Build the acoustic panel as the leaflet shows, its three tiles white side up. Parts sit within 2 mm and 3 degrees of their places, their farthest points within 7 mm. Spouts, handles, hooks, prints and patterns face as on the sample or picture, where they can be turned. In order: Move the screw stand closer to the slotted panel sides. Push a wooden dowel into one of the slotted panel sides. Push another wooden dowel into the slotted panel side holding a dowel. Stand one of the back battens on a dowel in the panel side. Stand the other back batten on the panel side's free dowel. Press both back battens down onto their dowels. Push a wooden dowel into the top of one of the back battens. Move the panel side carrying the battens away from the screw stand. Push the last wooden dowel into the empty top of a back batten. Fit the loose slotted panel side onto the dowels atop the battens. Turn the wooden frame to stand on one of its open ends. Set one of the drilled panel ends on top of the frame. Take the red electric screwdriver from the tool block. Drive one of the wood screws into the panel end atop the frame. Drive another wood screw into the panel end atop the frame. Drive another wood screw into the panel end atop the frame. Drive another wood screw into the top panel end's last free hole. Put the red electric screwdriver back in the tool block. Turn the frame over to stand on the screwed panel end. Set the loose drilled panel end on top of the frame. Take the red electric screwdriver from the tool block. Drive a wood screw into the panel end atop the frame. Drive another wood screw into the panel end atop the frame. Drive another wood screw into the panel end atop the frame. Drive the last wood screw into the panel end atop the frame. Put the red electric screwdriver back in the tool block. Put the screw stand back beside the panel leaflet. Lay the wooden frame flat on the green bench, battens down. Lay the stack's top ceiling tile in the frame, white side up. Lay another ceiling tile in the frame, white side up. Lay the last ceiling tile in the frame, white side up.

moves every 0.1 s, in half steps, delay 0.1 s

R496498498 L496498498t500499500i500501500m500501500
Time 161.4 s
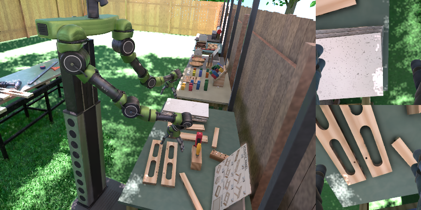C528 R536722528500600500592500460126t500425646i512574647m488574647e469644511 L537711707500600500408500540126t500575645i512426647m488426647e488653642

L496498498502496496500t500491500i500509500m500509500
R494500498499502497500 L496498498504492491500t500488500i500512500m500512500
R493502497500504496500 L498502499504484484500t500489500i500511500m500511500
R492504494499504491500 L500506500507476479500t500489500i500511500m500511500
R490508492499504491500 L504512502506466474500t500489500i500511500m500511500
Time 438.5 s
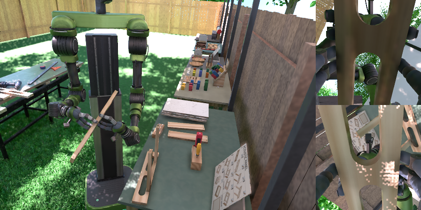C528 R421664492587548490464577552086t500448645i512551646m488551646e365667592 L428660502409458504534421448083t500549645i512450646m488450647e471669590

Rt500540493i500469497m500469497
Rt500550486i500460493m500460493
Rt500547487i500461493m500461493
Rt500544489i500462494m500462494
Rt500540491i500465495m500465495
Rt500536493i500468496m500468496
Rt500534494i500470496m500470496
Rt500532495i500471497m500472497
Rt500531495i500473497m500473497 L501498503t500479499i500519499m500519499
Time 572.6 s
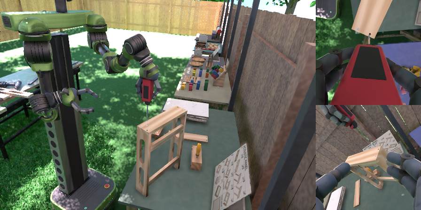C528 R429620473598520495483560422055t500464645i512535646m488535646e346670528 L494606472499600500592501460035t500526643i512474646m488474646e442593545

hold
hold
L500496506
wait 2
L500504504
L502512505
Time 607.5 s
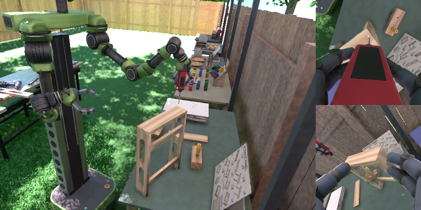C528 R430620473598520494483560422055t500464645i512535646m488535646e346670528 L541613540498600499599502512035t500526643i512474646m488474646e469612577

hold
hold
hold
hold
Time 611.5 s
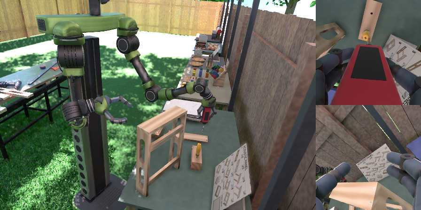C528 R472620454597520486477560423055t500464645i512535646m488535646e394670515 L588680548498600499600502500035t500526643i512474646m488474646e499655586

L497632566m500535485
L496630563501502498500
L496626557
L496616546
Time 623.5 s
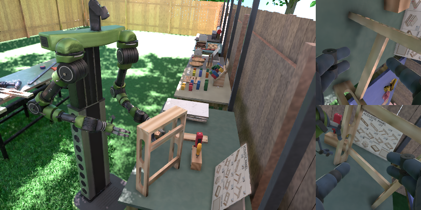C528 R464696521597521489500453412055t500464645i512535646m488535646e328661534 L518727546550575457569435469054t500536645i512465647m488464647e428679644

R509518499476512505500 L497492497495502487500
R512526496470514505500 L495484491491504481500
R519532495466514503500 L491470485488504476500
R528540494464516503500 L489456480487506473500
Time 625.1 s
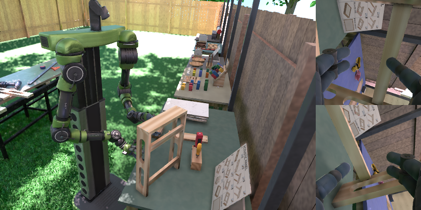C528 R490739513581499442486403483055t500464645i512535646m488535646e373687505 L514689528574525437520403486054t500536645i512465647m488464647e440681646

R577588465456520508500 L522452446489504478500
R580576457460520507500 L531472452493502486500
R573550454472514506500 L531488461497502492500
R559526457 L527496472
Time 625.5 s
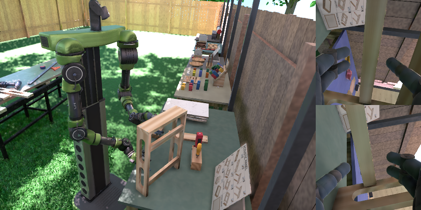C528 R502751507575487435488401506055t500464645i512535646m488535646e394690517 L518683520574514435511401490054t500536645i512465647m488464647e442684638

R536508470 L516500483
hold
hold
hold
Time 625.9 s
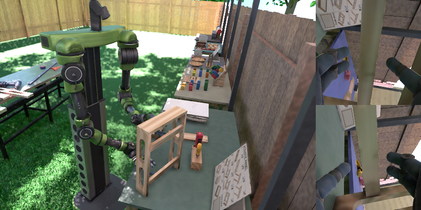C528 R507752503574486434489401509055t500464645i512535646m488535646e399690518 L520683518574514434510401491054t500536645i512465647m488464647e442685635

hold
hold
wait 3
R496498500 L496498500
hold
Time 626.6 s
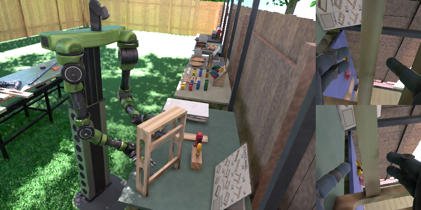C528 R507752503574486434490401509055t500464645i512535646m488535646e399690518 L520683518574514434510401491054t500536645i512465647m488464647e442685635

hold
hold
hold
R511496489 L511500489
R525492476 L524502478
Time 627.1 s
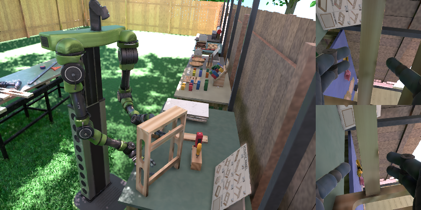C528 R507752503574486434490401509055t500464645i512535646m488535646e399690518 L520683518574514434510401490054t500536645i512465647m488464647e442685635

R539488464 L540502465
R545488458 L547504459
R544490457 L545504458
R539490462 L539506462
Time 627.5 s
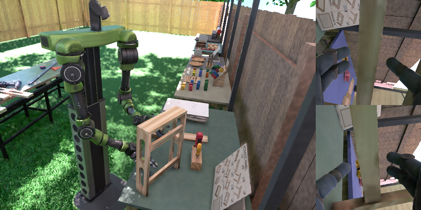C528 R513750497574486434490401509055t500464645i512535646m488535646e402689519 L526684512574514434510401491054t500536645i512465647m488464647e444687627

R526494474 L526504474
R514494486
hold
hold
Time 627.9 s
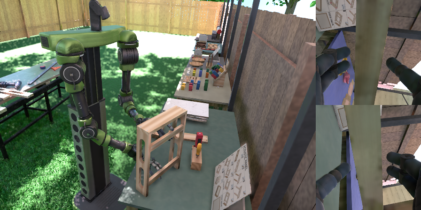C528 R516750494574486434490401509055t500464645i512535646m488535646e405689519 L530684509574514434510401490054t500536645i512465647m488464647e446688623

hold
Rt500508500i500492500m500492500 Lt500492500i500509500m500509500
Rt500511500i500488500m500488500 Lt500488500i500512500m500512500
Rt500512500i500488500m500488500 Lt500488500i500512500m500512500
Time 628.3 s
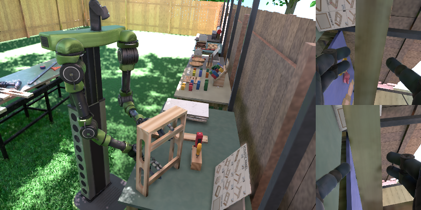C528 R516750494574486434490401509043t500469645i512530646m488530647e405689519 L530684509574514434510401490042t500530646i512471647m488470647e446688623

Rt500504500i500497500m500497500 Lt500495499i500505499m500504499
Rt500516495i500489497m500488497 Lt500482493i500514495m500513495
Rt500532485i500476491m500476491 Lt500467483i500526489m500525490
Rt500541476i500467485m500467485 Lt500460476i500533485m500532486
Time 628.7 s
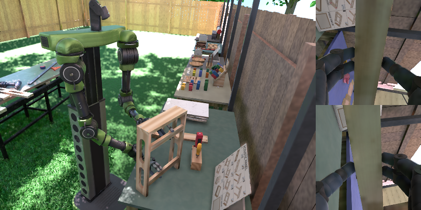C528 R517750494574486434490401509033t500474645i512525646m488525646e405689519 L530684509574514434510401491033t500525645i512475646m488475646e446688623

Rt500539477 Lt500461477i500533485m500532486
Rt500540477i500466485m500466485 Lt500461477i500535484m500534485
Lt500461478
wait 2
R496482500499500502500 L498486504499500502500
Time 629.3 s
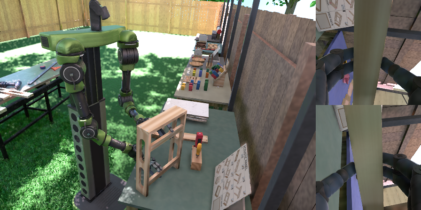C528 R517750494574486434490401509031t500476644i512524646m488524646e405689519 L530684509574514434510401491031t500524644i512475646m488475646e446688623

R494466498497500503500 L500472504497500503500
R487448490490500509500 L507462514490500509500
R483436482481500514500 L513458521481500514500
R473430476475500520500 L520462530474500522500
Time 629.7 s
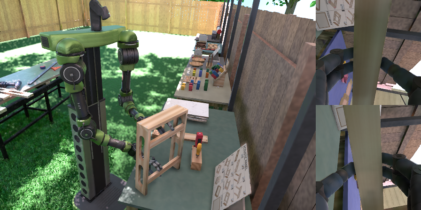C528 R515745493575487435494401513031t500475644i512523646m488523646e400690518 L531680510573514434514401494031t500523643i512475646m488475646e445688624

R469422470470500525500 L525466534470500526500
R467418469467500528500 L528474537466500529500
R467420471466500529500 L527480539466500529500
R468422474466500529500 L525490539466500531500
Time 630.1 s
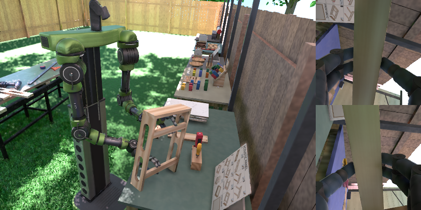C528 R511734488577487437507404528031t500475644i512523646m488523646e391690516 L535676515571513431527404510031t500523643i512475646m488475646e443688625

R468426474466500529500 L523498538466500531500
R469432476464502530500 L522508537466500531500
R470436479464500530500 L522518537466498531500
R473440482464500530500 L520526536466498531500
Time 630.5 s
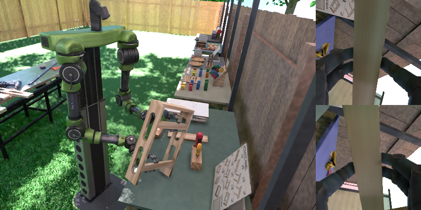C528 R506723484579489439524415547031t500475644i512523646m488523646e385689515 L540677522569512428544415528031t500523643i512475646m488475646e441687625

R474444485466500529500 L519534534465500533500
R475444487466502529500 L515540532465500533500
R476446490466502529500 L513544531465500533500
R477444493466500531500 L512548529465500533500
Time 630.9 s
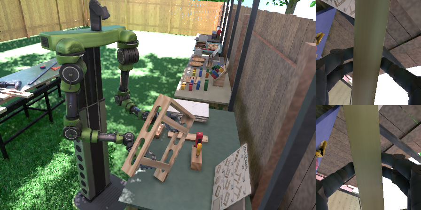C528 R502717482580490441535428559031t500475644i512523646m488523646e381689515 L542683526567510427555427541031t500523643i512475646m488475646e439687626

R480444496466500531500 L508548527466500531500t500462479i500536483
R481442499466500531500 L507550525466500531500
R484444502466500529500 L503550523465500533500
R488442504466500529500 L502550522465500533500
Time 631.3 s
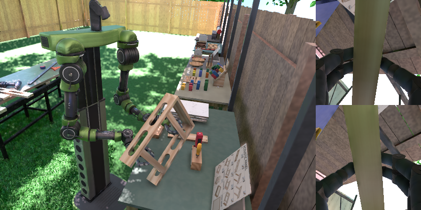C528 R499708481582494443547449572031t500475644i512523646m488523646e378688514 L544692530566507425567448554031t500523643i512475647m488475646e438687626

R489440506464500529500 L501552520465500533500
R490440509464500530500 L498552516465500533500
R491440511466502531500 L495552513465500533500
R494442515466502531500 L493550512465500533500
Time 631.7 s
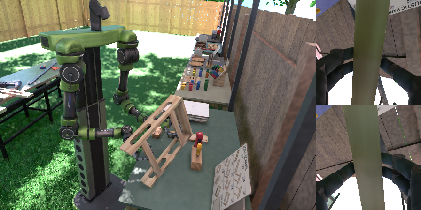C528 R498700482583496444552469579031t500475644i512523646m488523646e377688513 L544699532565504424573468561031t500523643i512475647m488475646e437687626

R497442518466502529500 L490550509467500532500
R498442521466500529500 L488550508467502532500
R502442522466500529500 L485550505467502532500
R503442525466500531500 L483550504467502534500
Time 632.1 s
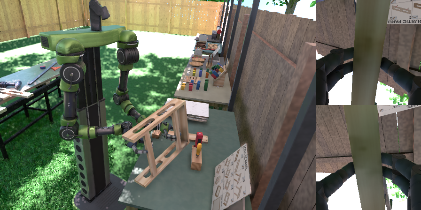C528 R498692484583499444556492583031t500475644i512523646m488523646e377688513 L543707534564500423576491564031t500523643i512475647m488475646e437687627

R506444528466502531500 L482550501465500533500
R507446531466502531500 L478548500467500534500
R509446532466502529500 L477546497465502533500
R510448532466500529500 L474544494467502532500
